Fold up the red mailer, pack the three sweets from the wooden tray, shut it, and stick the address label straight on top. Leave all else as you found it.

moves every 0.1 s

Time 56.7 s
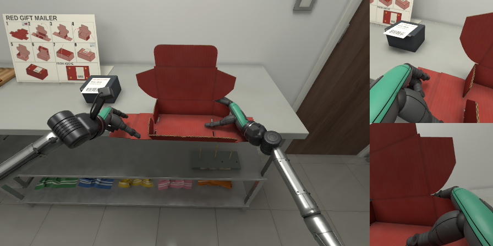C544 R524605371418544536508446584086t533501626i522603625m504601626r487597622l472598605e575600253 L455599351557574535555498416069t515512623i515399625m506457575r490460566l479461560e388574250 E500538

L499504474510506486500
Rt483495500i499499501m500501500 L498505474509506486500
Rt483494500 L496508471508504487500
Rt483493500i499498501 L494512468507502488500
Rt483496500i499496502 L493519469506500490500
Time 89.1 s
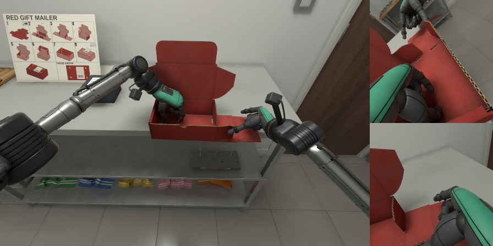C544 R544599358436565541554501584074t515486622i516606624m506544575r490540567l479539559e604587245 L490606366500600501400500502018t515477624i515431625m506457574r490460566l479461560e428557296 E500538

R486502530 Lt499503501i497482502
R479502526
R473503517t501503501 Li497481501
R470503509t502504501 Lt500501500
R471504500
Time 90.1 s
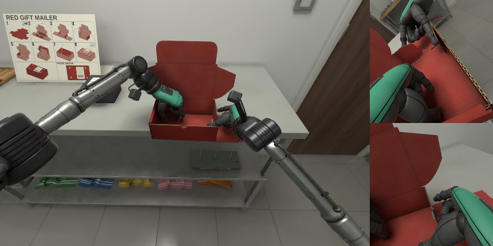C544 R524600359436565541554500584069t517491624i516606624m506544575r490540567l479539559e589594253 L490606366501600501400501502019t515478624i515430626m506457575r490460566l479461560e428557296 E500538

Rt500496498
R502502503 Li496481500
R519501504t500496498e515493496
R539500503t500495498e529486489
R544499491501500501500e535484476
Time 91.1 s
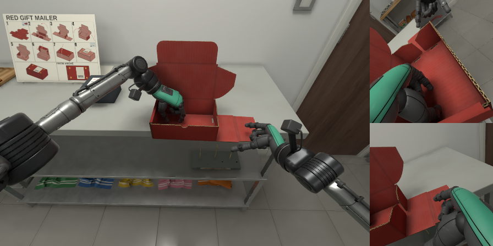C544 R545601337431556546555500583073t515487623i516606624m506544574r490540567l479539559e608585226 L490606366501600501400501502018t515475624i514427625m506457575r490460566l479461560e428557296 E500538

R507520458504503507500t501501501 Li498486501
R505525467504503507500t500501500 Li498487501
R501532482503504505500e472509462
R497537495502505503500t499500500e467517478 Lt501503501i498488501
R495527502 Lt501504501
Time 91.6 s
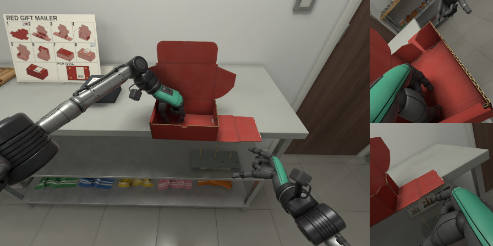C544 R545614325430547553561500579072t515488623i516606624m506544575r490540567l479539559e597588203 L490606366500600501400500502018t515475625i514428626m506457575r490460566l479461560e428557296 E500538

R498513503 Lt501504500i499488501
R500503503 Li499489501
Lt501504500
Li498490501
hold
R501501503 Li499490501
R502501503 L499516500
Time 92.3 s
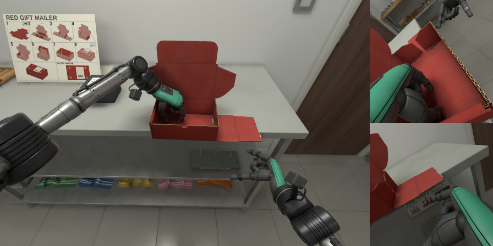C544 R545615325430547554561500579073t515488623i516606624m506544575r490540567l479539559e595589202 L490606366501600501400501502020t515477624i515428626m506457575r490460566l479461560e428557296 E500538

R502501503 Li499491501
hold
Lt500501501
Li499492501
hold
Lt499500500i499493501
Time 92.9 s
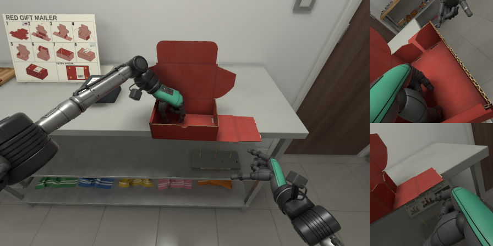C544 R545615325430547554561500579073t515488623i516606624m506544575r490540567l479539559e595589202 L490606366500600501400500502020t515477625i515428626m506457575r490460566l479461560e428557296 E500538

hold
L499516500499500502500
Li499494501
hold
Lt499499500
Li499495501
hold
Li500495501
hold
Lt499498499i500496500
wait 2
R501501512t500506502i499490502 Lt499497500i500497501
R502501522t500512502
R503500527t500512501i500491501 L499516500i500498502
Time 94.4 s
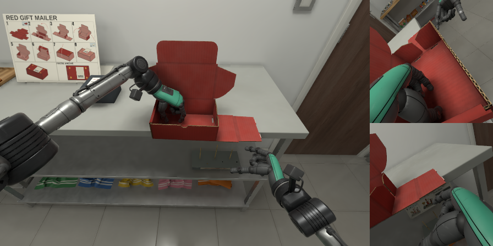C544 R545615330430547554561500579060t515495625i515597625m506544575r490540567l479539559e596590206 L490606366500600501400500501020t515478624i515428625m506457575r490460566l479461560e428557296 E500538

R504500525t500503500i500495500 Lt499496500
R504497521 L498517500
R503492517 Li500497501
R502484512t500499499
R501477509500500499500t500502499e512494511
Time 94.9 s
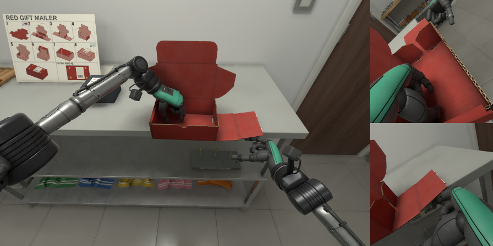C544 R547610338430547554561500579056t515497624i515593625m506544574r490540567l479539559e598592215 L490606366501600501400501502018t515476624i515430626m506457575r490460566l479461560e428557296 E500538

R498472507500498495500t500504500
R495471507500496490500t500504501i501496501m500500499r500501499
R492474506502497488500t500502500i501500500m500499500 Li500498501
R489479506504499487500i500501500
R486485505508504489500i500503499
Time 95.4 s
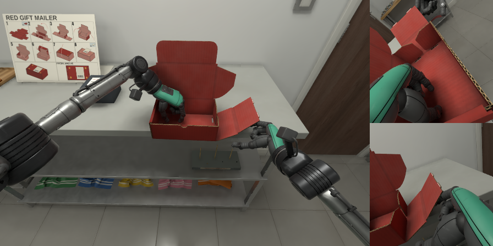C544 R544597340438557554557485581051t515501624i515592626m506543574r490540566l479539559e603589223 L490606366501600501400501502018t515476624i515430626m506457575r490460566l479461560e427557296 E500538

R484488505511509491500e464526497
R484491505513511493500
R483491506513511493500
R482493507512507490500 Lt499498499i499498500
R481493509509502487500
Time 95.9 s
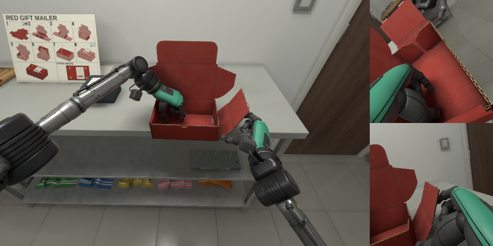C544 R536592343456551574564459565052t515501624i515593625m506543574r490541566l479539559e583601221 L490606366501600501400501502018t514476624i515430625m506457575r490460566l479461560e428557296 E500538

R481495511507498485500 Li500498500
R481495512505495484500
R483496515501491485500 Lt500498500
R487496517498488487500i501499501 Li500499501
R491497515497486488500e535483532
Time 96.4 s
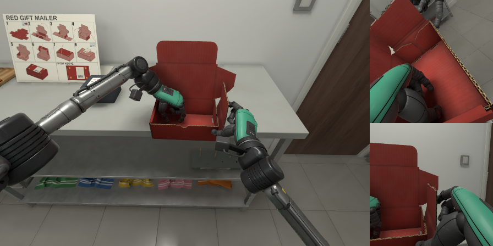C544 R527589349460558571542443570053t515501624i515594625m506543575r490541566l479539559e585601232 L490606366500600501400500502018t515476624i515429625m506457575r490460566l479461560e428557296 E500538

R493498511498485488500
R494499507499485488500
R493499505499485488500i500499500
R492499505499484487500 Lt500498501
R491499505499485487500
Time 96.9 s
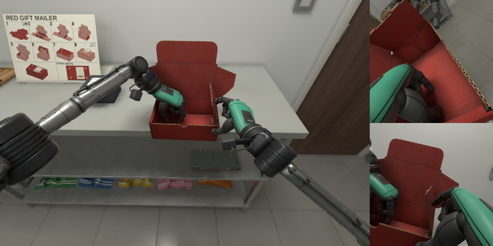C544 R524588350457569559508438578053t515500624i514592626m506543575r490541566l479539559e601589245 L490606366500600501400500502018t515476624i515429625m506457575r490460566l479461560e427557296 E500538

R492501505496487487500 Lt501499501
R492502505492489487500t500502500 Li500500501
R492504505490490487500
R492504506489491486500 Lt501499500
R492505506487492486500i502500500 Li500499501
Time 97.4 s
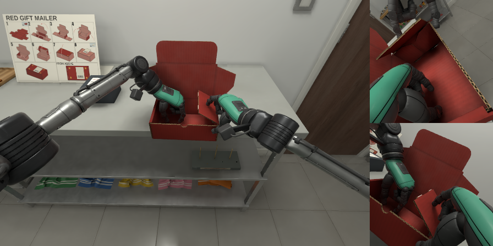C544 R520589351466585541480451585052t515501624i514593625m506543575r490541566l479539559e608576258 L490606366500600501400500502018t515476625i515430626m506457575r490460566l479461560e428557296 E500538

R492505506486493487500
R493506506485494488500t500500501
R495507506484497488500t500499500
R497508506484500489500 Lt501499499
R498508506484502490500
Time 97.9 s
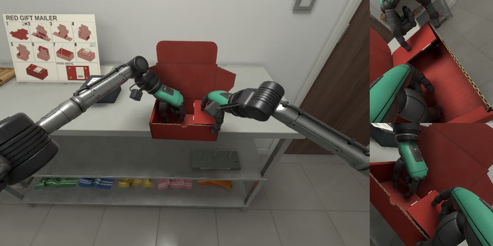C544 R519593352484598515468480593052t515501624i516593625m506543575r490541566l479539559e603570273 L490606366500600501400500502018t515476624i515431626m506457575r490460566l479461560e428557296 E500538

R499508506485503491500
R501507505487502491500
R504507500491495492500i499500500
R507506497495488494500
R509505498497483495500 Li500498500
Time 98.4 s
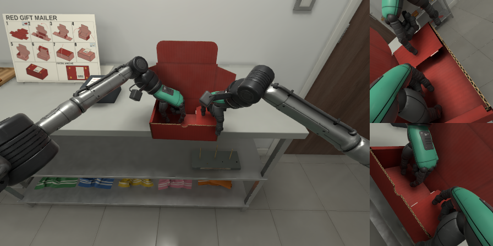C544 R521595350497600499458500591054t515500624i515596625m506543575r490541566l479539559e598567279 L490606366501600501400501502017t516475624i515431626m506457575r490460566l479461560e428557296 E500538

R509503502498482496500i500495501e507491500
R508502506497481496500i499494501 Lt499501501
R507502509497481496500 Li500498501
R507502509497481496500i499494501
R507502509497483496500i500494501
